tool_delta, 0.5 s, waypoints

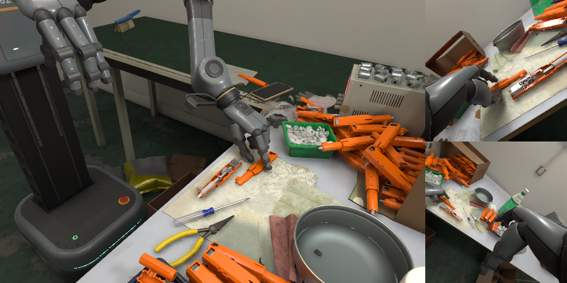R -200 156 403, 0 100 0, 82 0 -58, 96, tips 17 -13 122, 29 106 123, 6 107 125, -18 107 121. L 102 431 551, 16 98 -15, -77 22 59, 3, tips 26 -52 117, 28 -100 125, 6 -44 75, -13 -41 67. Camera 1192, 1 57 82, 100 -2 0

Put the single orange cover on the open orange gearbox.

R500500500 L500501504500500500500t500500500i501496498m500500500r500500500
